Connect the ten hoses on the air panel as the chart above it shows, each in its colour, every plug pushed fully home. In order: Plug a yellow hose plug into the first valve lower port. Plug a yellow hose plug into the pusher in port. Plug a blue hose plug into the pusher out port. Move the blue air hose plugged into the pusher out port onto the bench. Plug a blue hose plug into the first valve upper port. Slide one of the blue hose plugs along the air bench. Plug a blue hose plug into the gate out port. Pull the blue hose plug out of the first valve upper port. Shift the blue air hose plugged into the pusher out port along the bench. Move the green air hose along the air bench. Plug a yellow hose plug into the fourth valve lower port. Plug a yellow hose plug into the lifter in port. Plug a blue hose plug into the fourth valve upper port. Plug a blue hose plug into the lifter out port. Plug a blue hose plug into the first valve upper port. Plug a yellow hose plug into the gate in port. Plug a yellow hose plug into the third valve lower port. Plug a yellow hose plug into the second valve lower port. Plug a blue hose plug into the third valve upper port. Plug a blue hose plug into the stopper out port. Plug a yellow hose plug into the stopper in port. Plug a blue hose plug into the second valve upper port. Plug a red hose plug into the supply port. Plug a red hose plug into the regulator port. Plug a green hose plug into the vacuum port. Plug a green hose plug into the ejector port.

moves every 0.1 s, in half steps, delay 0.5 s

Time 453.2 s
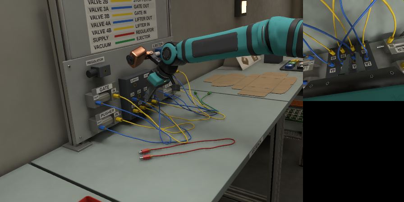C518 R485584535451579536441500419014

R485496512
R485498512
hold
hold
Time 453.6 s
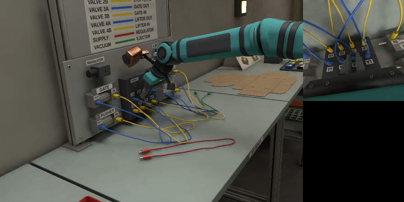C518 R480584539451579536441500420014

R497498503
R500498500
hold
hold
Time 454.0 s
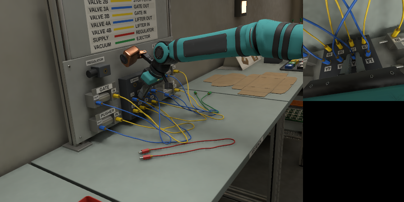C518 R479584540452580536441500419014

hold
R500496500501500503514
R500496500501498503509
hold
hold
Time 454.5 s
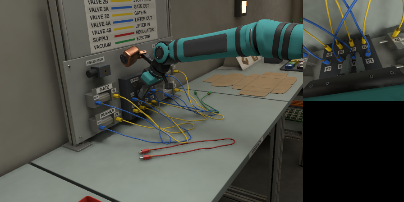C518 R479584540451579536441500419014

R508490496
R511482493
R520468479500496500500
R531454458500486500500
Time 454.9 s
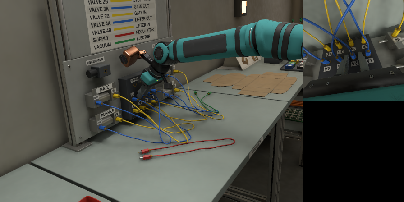C518 R478584540450579536441500419023

R541458427500474500500
R546478395500462500500
R548502370500452500500
R546516357499448502500
